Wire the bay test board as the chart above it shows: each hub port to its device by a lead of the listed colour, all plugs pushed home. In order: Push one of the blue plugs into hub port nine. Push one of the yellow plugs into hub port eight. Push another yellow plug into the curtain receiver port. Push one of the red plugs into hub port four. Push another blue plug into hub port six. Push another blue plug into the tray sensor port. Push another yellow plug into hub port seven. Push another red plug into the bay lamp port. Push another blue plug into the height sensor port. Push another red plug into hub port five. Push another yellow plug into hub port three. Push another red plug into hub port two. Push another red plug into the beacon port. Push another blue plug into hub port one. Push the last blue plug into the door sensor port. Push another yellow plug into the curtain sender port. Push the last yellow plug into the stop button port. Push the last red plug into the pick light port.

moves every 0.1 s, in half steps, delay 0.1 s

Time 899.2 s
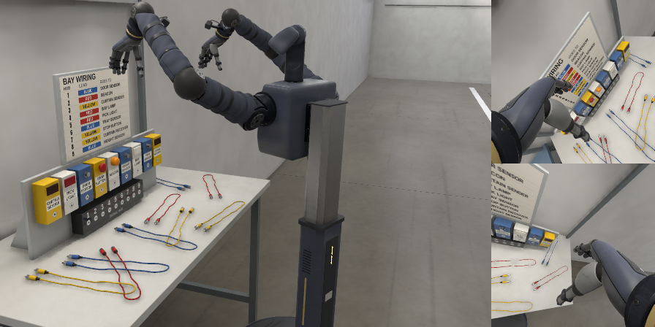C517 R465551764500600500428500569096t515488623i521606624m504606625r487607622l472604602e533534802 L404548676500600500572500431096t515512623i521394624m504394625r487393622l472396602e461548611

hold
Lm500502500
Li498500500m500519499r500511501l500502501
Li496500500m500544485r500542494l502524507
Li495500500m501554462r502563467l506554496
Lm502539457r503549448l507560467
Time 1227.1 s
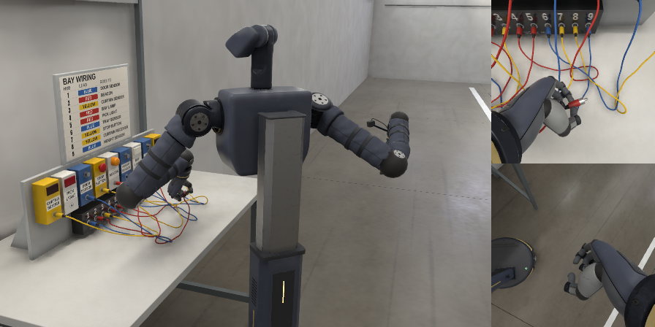C517 R639648714476584451517553583011t517529606i518565608m507543574r490541566l478539559e627617644 L441678721548576544586449494002t518466605i518442608m507455562r490457556l478458551e409643629

L429468429497508464500t502485492i504516490
L448476449497500476500t502483490i504517488
L467484468498494487500t502482490i504518488
L476490478499492493500t501486493i503514491
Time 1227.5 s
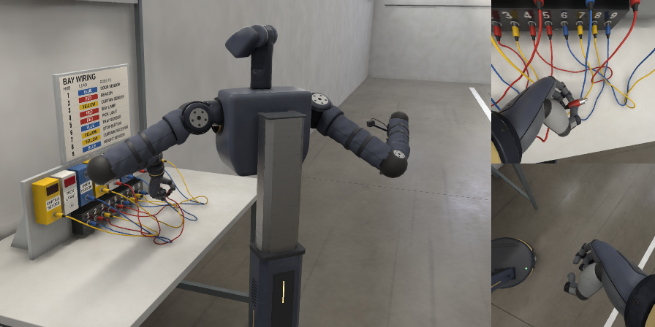C517 R639648714476584451517553583011t517529606i518565608m507543574r490541566l478539559e627617644 L429672707566563541572431493002t518465605i518442607m507455562r490457556l478458551e392612609

L476492478498492495500t501491496i502511494m500500499r499499499l500499499e475424491
L475492475498492495500t501493497i502508496
L475490475500490496500e476406503
L482490479501490494500m500500501r500501500l501501501e490436497
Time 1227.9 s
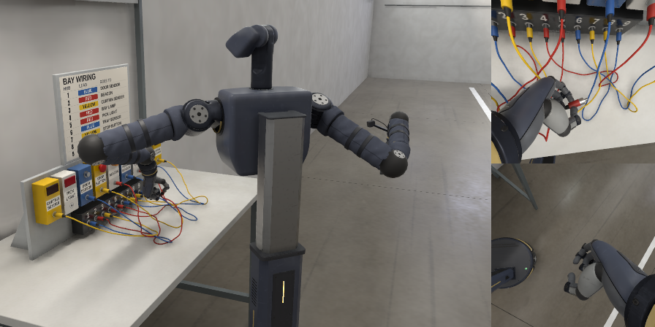C517 R639648714476584451517553583011t517529606i518565608m507543574r490541566l478539559e627617644 L424670703565561544569428498002t518466606i519442608m507455562r490456555l478457550e388599608

L485490481500490496500e507478474
L480490478499490497500e527516451
L477490476499488497500e539536441
L477490479501488498500
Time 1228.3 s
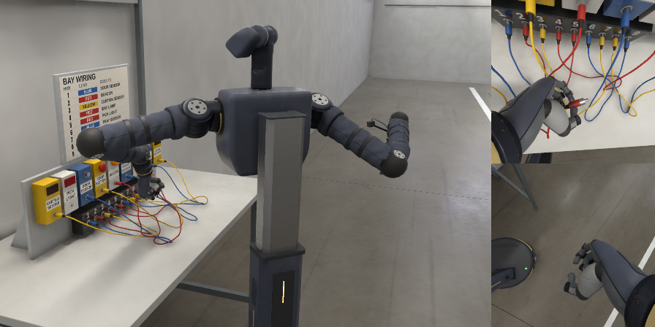C517 R640648714476584451517553583011t517529606i518565608m507543574r490541566l478539559e627617644 L420667698564559550567426503003t518466606i520442608m507455563r490457555l478458551e390593602

L480490478501488498500
L480490478499488497500e540530456
L468484467500480496500e567548441
L447474446501468494500e604570422
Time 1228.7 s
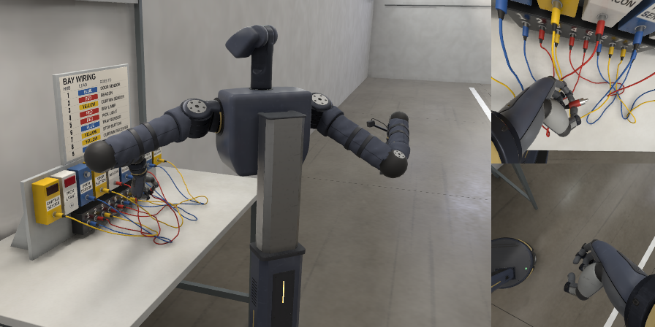C517 R639648714476584451517553583011t517529606i518565608m507543574r490541566l478539559e627617644 L413664692558557558564424511003t518466606i520442608m507455563r490457555l478458551e403603588

L435466428502460492500t501492496i500510494e626580427
L431466421503458490500t501489495i501512493e625580450
L433470427504458493500t502487494i503513492e612578479
L433476434501458498500t502485493i503515491e593578501
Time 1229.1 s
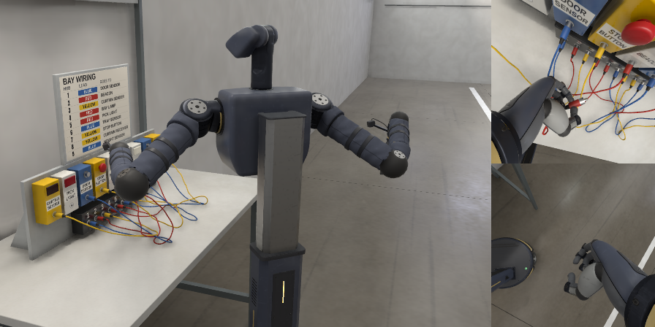C517 R640648713476584451517553583011t517529606i518565608m507543574r490541566l478539559e627617644 L400658678544553573555420526002t518466606i518442608m507455563r490457555l478458551e423615577

L438488439495458504500t502484491i504516489e574568515
L441502441491458509500t502482490i504518488e552542510
L444510444487458516500
L447516446483458518500
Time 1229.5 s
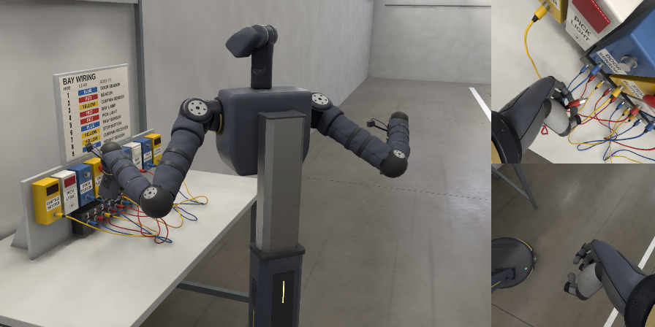C517 R640648714476584451517553583011t517529606i518565608m507543574r490541566l478539559e627617644 L386656665517558580547424545002t519465605i518442607m507455563r490457555l478458551e440629578

L450518450480458516500
L450520454478460515500
L448520465482466513500
L451520478486474508500e474502511
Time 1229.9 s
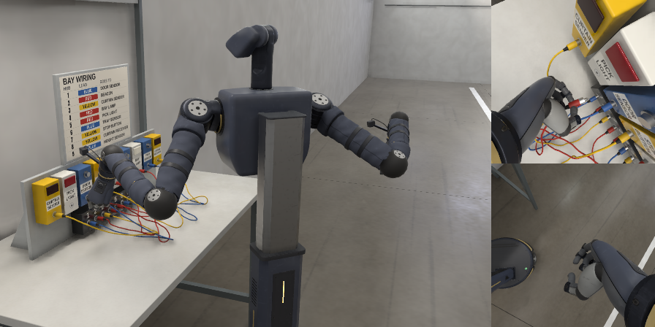C517 R640648714476584451517553583011t517529606i518565608m507543574r490541566l478539559e627617644 L374661654486569571538437568002t519465605i519442607m507455563r490457555l478458551e443630578

L455518491491484504500
L460516503495494502500t502484492i504516490
L470512509t501489495i502512493m500500499r500499500l500499500
L482508508t501493497i502508495r500499499l500499499
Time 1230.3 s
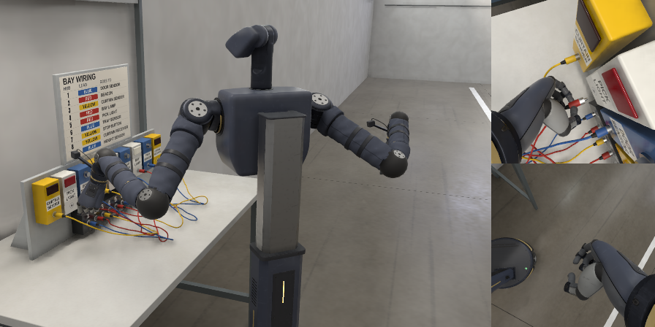C517 R639648714476584451517553583011t517529606i518565608m507543574r490541566l478539559e627617644 L363665652478572565533442575002t519466606i518442607m507455562r490457555l478458551e436631582

L491504504r500499500
hold
Lt500493497m500500501l500501501
L500500500
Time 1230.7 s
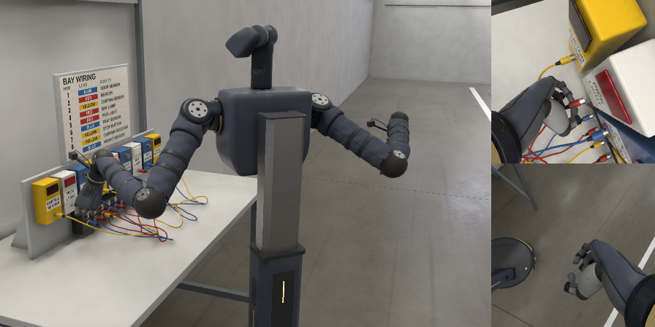C517 R640648714476584451517553583011t517529606i518565608m507543574r490541566l478539559e627617644 L362665653478572565533443575003t519466606i519442607m507455562r490456555l478458550e435631582

hold
L498500499
L496500498497498496500
L496500495498498492500
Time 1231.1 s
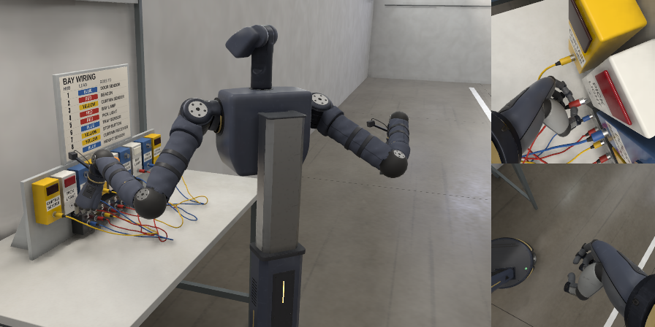C517 R640648714476584451517553583011t517529606i518565608m507543574r490541566l478539559e627617644 L362666653478573565532443576003t518466606i519442607m507455563r490456555l477458551e434631583

L494500494497498489500
L493500496496498491500
L493500496496498491500
L492500498497500494500
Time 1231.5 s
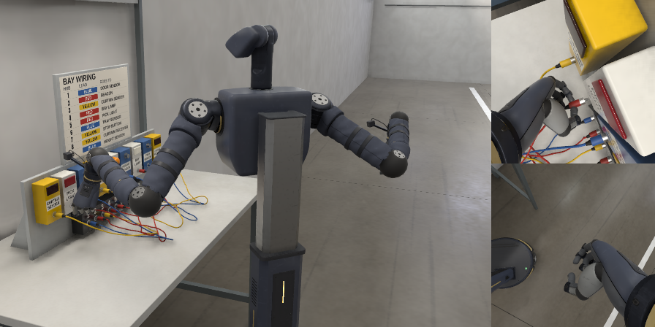C517 R639648714476584451517553583011t517529606i518565608m507543574r490541566l478539559e627617644 L361666652483576563527442577003t518466606i519442607m507455563r490456555l477458551e430630584

L487498502
L488500505
L488498505
L486498504t502491496i501509495r500501500l501500500
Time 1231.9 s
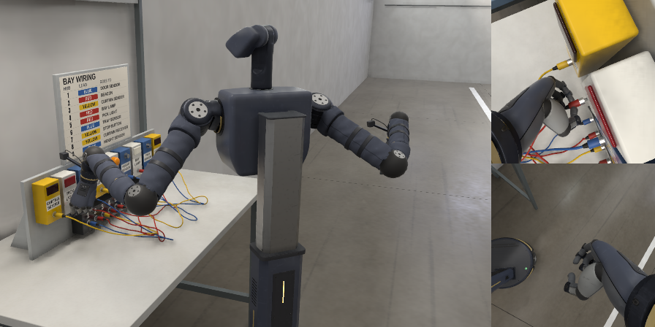C517 R640648714476584451517553583011t517529606i518565608m507543574r490541566l478539559e627617644 L359666652484577562526443578003t518466606i519442607m507455563r490456555l477458551e427630585

L485498506t502489495i501511494
L483500507t502487494i502513493
L480500507t503485492i503514491
L480500507t504483491i503516490
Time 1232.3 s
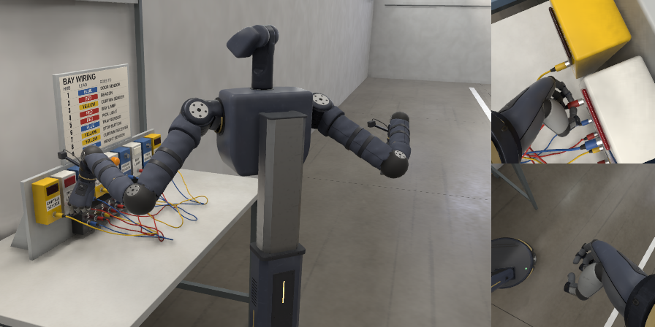C517 R640648714476584451517553583011t517529606i518565608m507543574r490541566l478539559e627617644 L357665652484577562526443578002t517465605i519442607m507455563r490457556l478458551e426630586

L482500508t504482490i503518489
L485498508
L485498508i503518489
hold
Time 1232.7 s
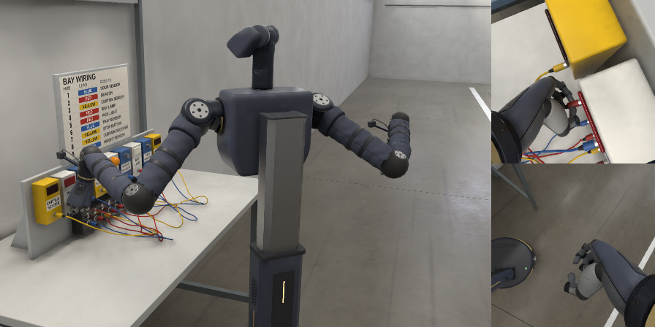C517 R640648713476584451517553583011t517529606i518565608m507543574r490541566l478539559e627617644 L356665652484577562526443578002t516465605i519442607m507455563r490457556l478458551e425630586

hold
L487500507t504487494i503513493
L490500506t501496498i501504498
L494500503t500501500i500499500e497494496
L500500500t500503501i500498500e501494494
L503500499t500504501i500498500
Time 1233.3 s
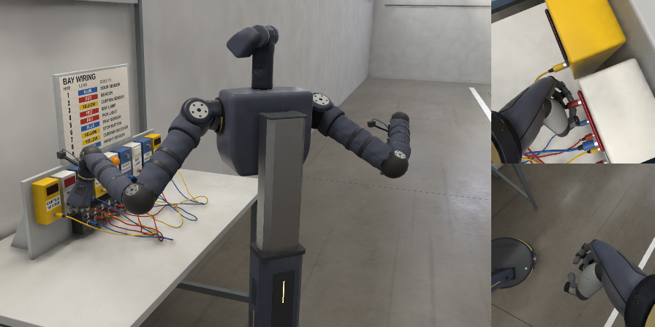C517 R640648714476584451517553583011t517529606i518565608m507543574r490541566l478539559e627617644 L356665653483577562526443578004t515466605i518440607m507455563r490457556l478458551e425629585

L506498497t500504500i500498500
L513490493i500498500
L521482491i500498500m500500501r500500501l500500501
L528474486498506499500t501500500m500501505r500502504l500501504
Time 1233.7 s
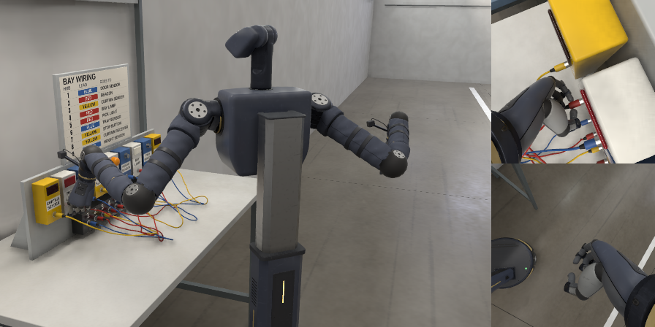C517 R639648714476584451517553583011t517529606i518565608m507543574r490541566l478539559e627617644 L358664652483577562526443578009t516470606i518438607m507455563r490457556l478458551e426629585

L535468478498512499500i499498500m500502507r500501503l500501503
L535470465494526499500m500501507r500502506l501502505
L535476453491538500500t501501501m500500506r500501505l501500503
L531482447488548500500r500500504l500500503e549486469
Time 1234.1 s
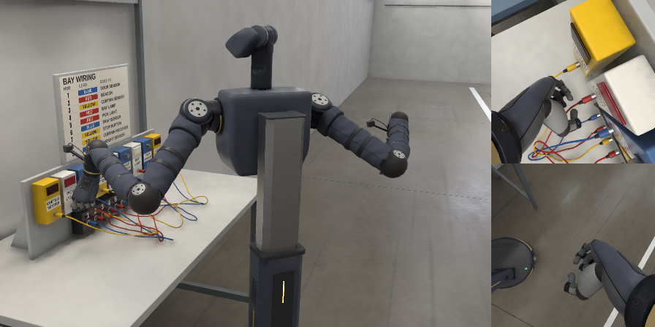C517 R639648714476584451517553583011t517529606i518565608m507543574r490541566l478539559e627617644 L366658645493579561537446575010t516470606i518435607m507457571r490459562l478460556e434625577

L530488441487554502500r500500502l500500502e556502481
L529490438487558502500m499500501r500500502e558506486
L530490437489560503500e558508490
L531490435489560503500l501500501e555512496
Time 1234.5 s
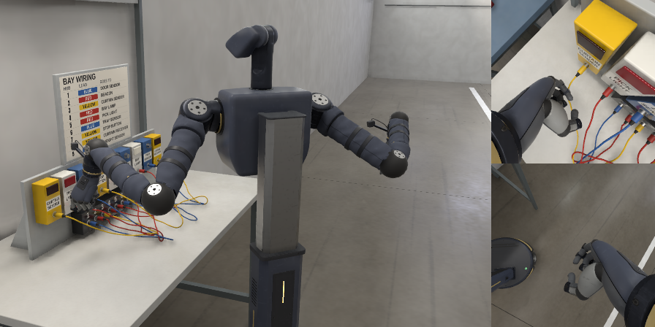C517 R640648714476584451517553583011t517529606i518565608m507543574r490541566l478539559e627617644 L373655634512584554562451562011t517471606i517435607m506456573r490459565l478460558e443625575

L533490436490560501500m500500501e549504495
L534488437493560501500l500501501e541500495
L535488435494558499500l500501501e538496493
L538490434493558496500e531480485
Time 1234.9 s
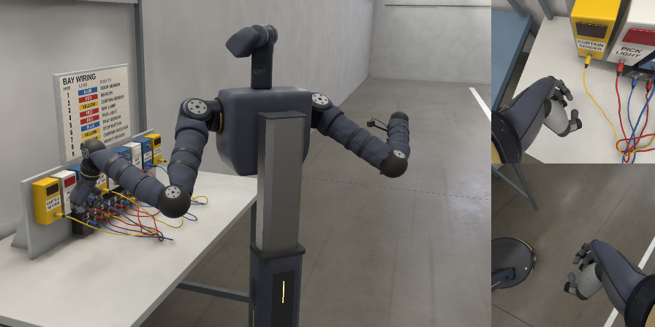C517 R640648714476584451517553583011t517529606i518565608m507543574r490541566l478539559e627617644 L381653619532587538584456531011t517471607i517435607m506457574r490459566l479461559e454626573

L538490434494560494500e525470479
L538488434493560492500e515484490
L539488437493558492500e514486492
L536490442493554492500
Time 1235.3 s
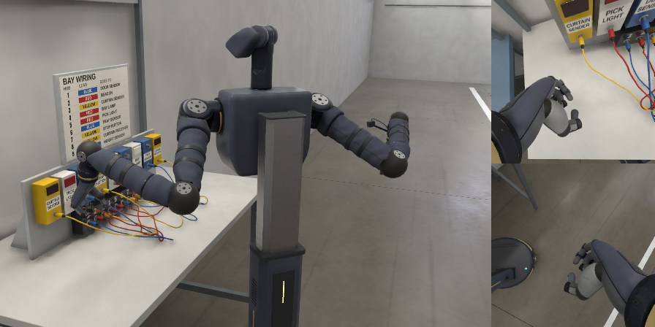C517 R640648714476584451517553583011t517529606i518565608m507543574r490541566l478539559e627617644 L390650604547587516588453495011t517471607i517435607m506457574r490459566l479461560e460623571

L532490449492548493500
L525492463494536494500
L515496476496522495500
L506498489498512499500
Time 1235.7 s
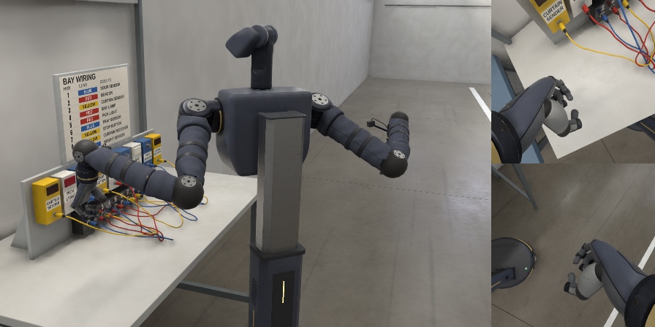C517 R640648714476584451517553583011t517529606i518565608m507543574r490541566l478539559e627617644 L397648592553584494579448468011t517471607i517435607m506457574r490459566l479461560e463617567

hold
L500500500
hold
hold
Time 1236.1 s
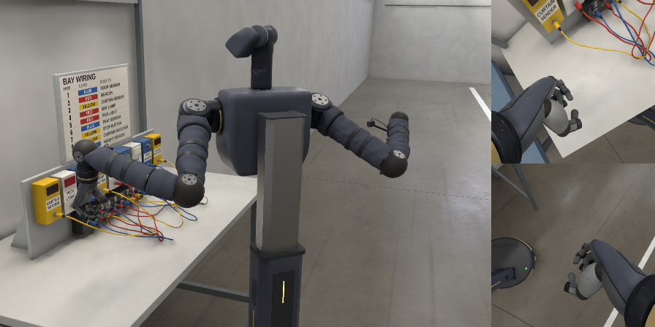C517 R639648714476584451517553583011t517529606i518565608m507543574r490541566l478539559e627617644 L398648591553584491577447464011t517471607i517435607m506457574r490459566l479461560e464616567

hold
hold
hold
hold
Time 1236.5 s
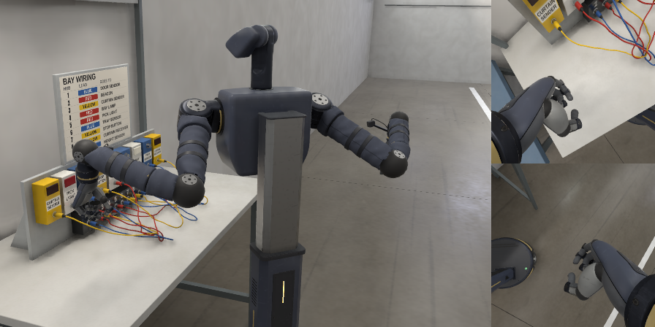C517 R640648714476584451517553583011t517529606i518565608m507543574r490541566l478539559e627617644 L398648591553584491577447464011t517471607i517435607m506457574r490459566l479461560e464616567

hold
hold
hold
hold
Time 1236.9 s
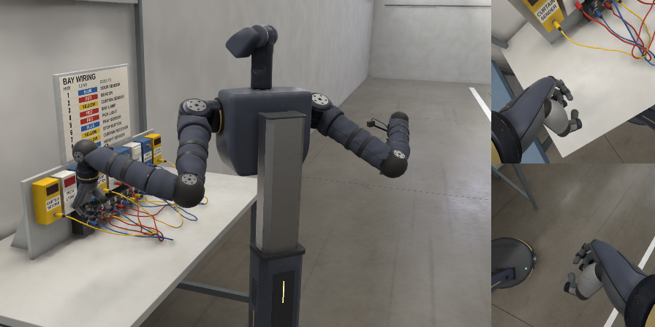C517 R639648714476584451517553583011t517529606i518565608m507543574r490541566l478539559e627617644 L398648591553584491577447464011t517471607i517435607m506457574r490459566l479461560e464616567

done
